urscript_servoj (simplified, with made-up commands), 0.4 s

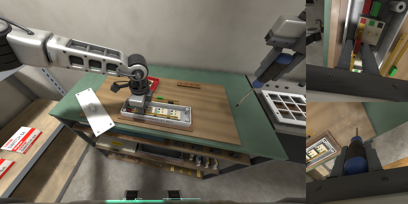R joints 113 70 -90 112 -74 107 -107, 370 -315 264, 0 0 -100, -47 -88 0, 29. L joints 97 21 -111 102 -88 70 159, 401 47 54, 0 0 -100, 98 -19 0, 19. Torso joints 461. Base. Head 0 50. Camera 117 0 449, 64 0 -77, 0 -100 0
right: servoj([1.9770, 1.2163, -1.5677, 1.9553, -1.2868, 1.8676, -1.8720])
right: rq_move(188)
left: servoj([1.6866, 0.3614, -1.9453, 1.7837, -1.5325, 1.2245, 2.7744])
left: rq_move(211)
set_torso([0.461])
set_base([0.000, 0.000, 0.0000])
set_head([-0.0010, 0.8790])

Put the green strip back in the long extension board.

right: rq_move(255)
left: servoj([1.6894, 0.2451, -1.8865, 1.5693, -1.4519, 1.2875, 2.6682])
set_base([0.000, 0.000, 0.0003])
set_head([-0.0005, 0.8776])
